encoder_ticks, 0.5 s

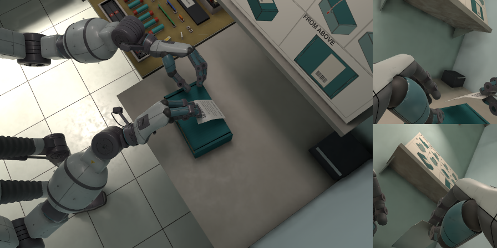R joints 19 12 -16 125 -57 -30 59, 687 -158 172, 90 -9 -42, 41 -5 91, 0, tips 22 51 151, 30 66 153, 6 71 153. L joints 41 18 -24 109 46 -43 35, 724 -50 128, 14 -82 -56, -95 5 -30, 20, tips 22 -38 153, 30 -78 155, 6 -78 155. Torso joints 466. Base. Camera 613 -455 934, 6 33 -94, 94 -34 -6
2263,2189,1867,3473,1399,1709,2723,0,22,51,151,30,66,153,6,71,153,2517,2255,1778,3288,2567,1558,2442,20,22,-38,153,30,-78,155,6,-78,155,466,0,0,2048

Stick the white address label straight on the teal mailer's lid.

2260,2192,1847,3476,1373,1695,2742,0,23,60,148,29,57,149,7,68,151,2521,2254,1774,3285,2569,1560,2436,20,22,-38,154,30,-78,155,6,-79,155,466,0,0,2048
